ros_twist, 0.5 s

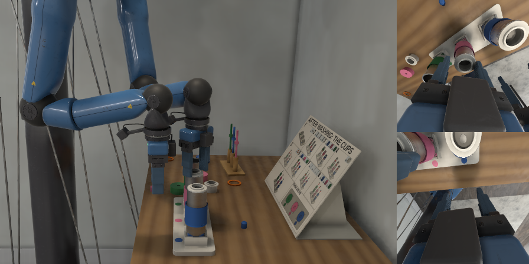R 298 -215 173, 0 0 -100, 31 -95 0, 64. L 377 -95 176, 1 0 -100, -51 -86 0, 60. Base. Camera 558 -1164 586, -16 95 -27, 98 17 3

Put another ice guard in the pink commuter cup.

right_twist: {linear: {x: 0.001, y: 0.004, z: 0.001}, angular: {x: 0.00, y: 0.00, z: 0.00}}
right_gripper: {position: 0.068}
left_twist: {linear: {x: 0.005, y: 0.017, z: 0.052}, angular: {x: 0.00, y: 0.01, z: 0.07}}
left_gripper: {position: 0.064}
cmd_vel: {linear: {x: 0.000, y: 0.000}, angular: {z: 0.000}}
